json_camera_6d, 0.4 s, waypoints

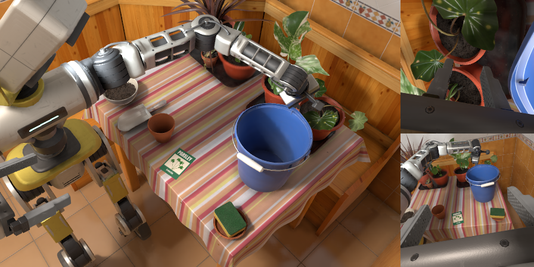R -272 81 615, 70 -35 62, 70 54 -48, 110. L 346 -107 1169, 40 23 89, -81 53 23, 40. Camera 1077, 1 -61 -79
{"right": {"position": [-0.272, 0.081, 0.615], "rotation": [0.165, -0.766, -0.622, 0.695, 0.537, -0.477], "gripper": 0.110}, "left": {"position": [0.346, -0.107, 1.169], "rotation": [0.416, 0.816, -0.401, -0.815, 0.530, 0.233], "gripper": 0.040}}

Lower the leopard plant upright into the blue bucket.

{"right": {"position": [-0.272, 0.081, 0.615], "rotation": [0.164, -0.766, -0.621, 0.695, 0.537, -0.478], "gripper": 0.110}, "left": {"position": [0.338, -0.125, 1.131], "rotation": [0.589, 0.629, -0.507, -0.699, 0.712, 0.071], "gripper": 0.043}}
